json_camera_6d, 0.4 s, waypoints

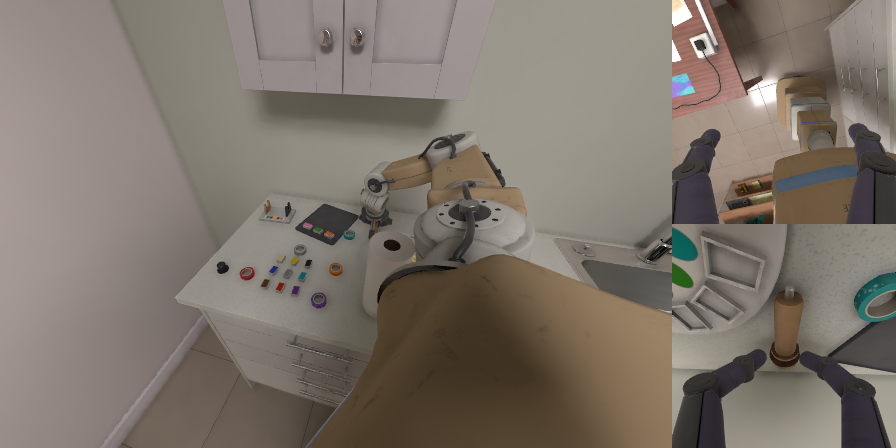R 149 -4 898, 16 30 94, -96 -17 21, 33, tips 0 -26 145, 0 23 146. L -336 177 23, 0 78 62, 49 -54 68, 126, tips 0 75 146, 0 -74 147. Base. Head -61 38. Camera 609, 0 -78 -62
{"right": {"position": [0.149, -0.004, 0.898], "rotation": [-0.223, 0.938, -0.264, -0.962, -0.168, 0.215], "gripper": 0.033, "thumb": [0.000, -0.026, 0.145], "index": [0.000, 0.023, 0.146]}, "left": {"position": [-0.336, 0.177, 0.023], "rotation": [-0.872, -0.304, 0.384, 0.490, -0.543, 0.682], "gripper": 0.126, "thumb": [0.000, 0.075, 0.146], "index": [0.000, -0.074, 0.147]}, "base": [0.000, 0.000, 0.000], "head": [-1.058, 0.668]}

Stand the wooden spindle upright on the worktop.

{"right": {"position": [0.148, 0.019, 0.915], "rotation": [-0.230, 0.937, -0.263, -0.960, -0.174, 0.219], "gripper": 0.035, "thumb": [0.000, -0.027, 0.146], "index": [0.000, 0.025, 0.147]}, "left": {"position": [-0.336, 0.177, 0.024], "rotation": [-0.872, -0.305, 0.384, 0.490, -0.543, 0.682], "gripper": 0.126, "thumb": [0.000, 0.075, 0.146], "index": [0.000, -0.074, 0.147]}, "base": [0.000, 0.000, 0.000], "head": [-1.056, 0.668]}
